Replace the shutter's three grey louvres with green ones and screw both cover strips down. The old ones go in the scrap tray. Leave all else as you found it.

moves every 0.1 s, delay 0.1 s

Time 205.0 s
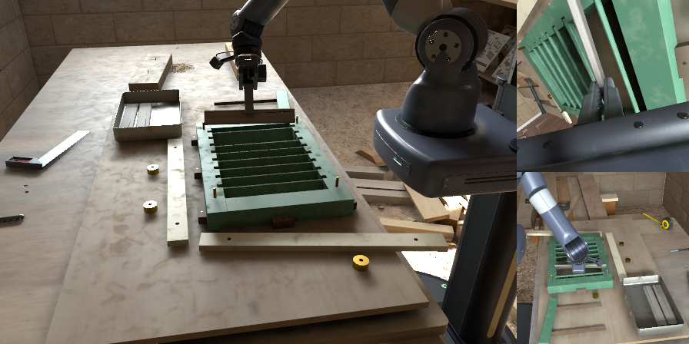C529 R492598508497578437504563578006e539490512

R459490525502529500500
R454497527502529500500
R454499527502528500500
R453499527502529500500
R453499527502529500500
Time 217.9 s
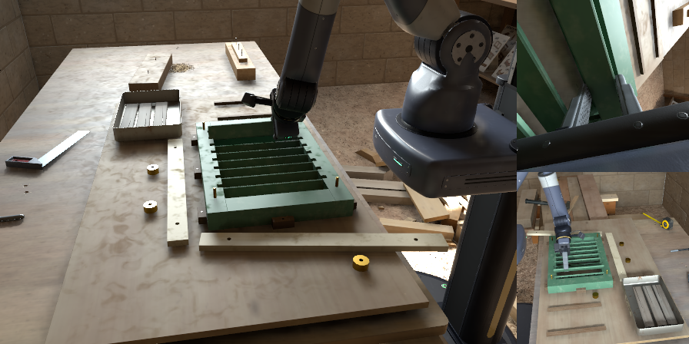C529 R511609503486564575489423563034e529488461

hold
hold
hold
R501500500500500500510
R501500500501500500505
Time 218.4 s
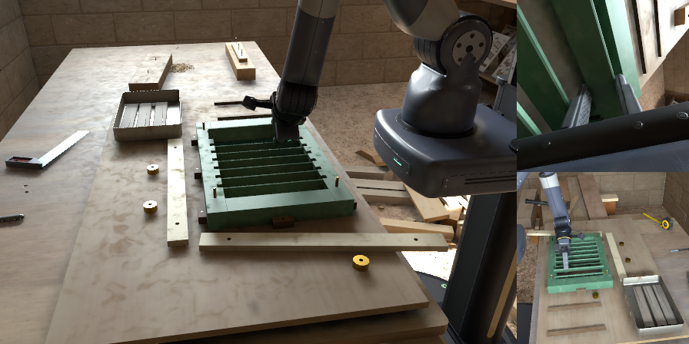C529 R511611502486564575489423563039e528489459

hold
hold
R500499500493500499500
R501497499481501497500
R502495497473501495500
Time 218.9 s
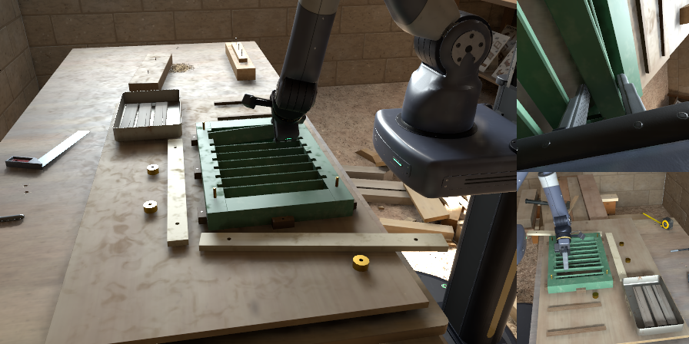C529 R511610502488573567488432572039e532484464

R502494496471500495500
R501494495472500496500
R501496494475500496500
R501499493476499496500
R502506489475499496500
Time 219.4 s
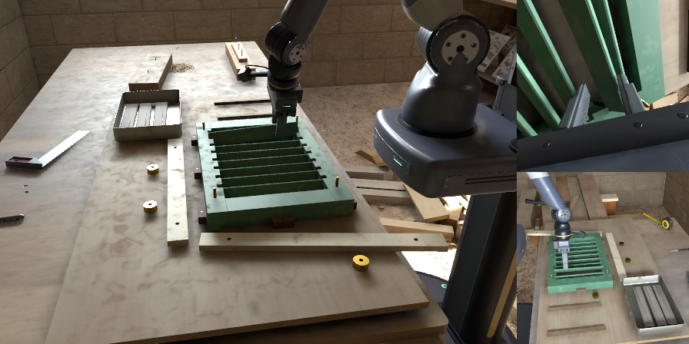C529 R511608499496597524484476596039e546473479

R502510486475500496500
R501508489483500498500
hold
hold
hold
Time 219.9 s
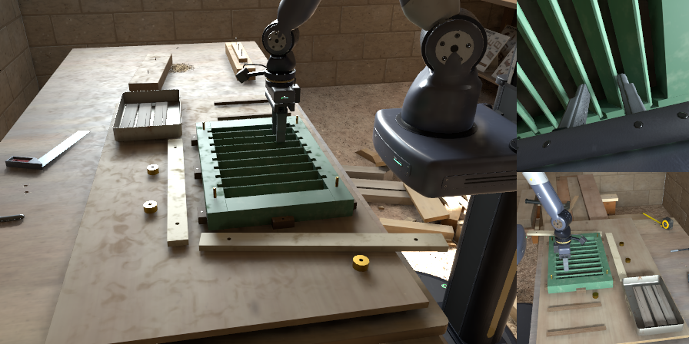C529 R512611495499600500483500599039e544475486

R501488500500495500500
R498477500500489500512
R486473497500480500500
R471477494500472499500
R459486492500469499500
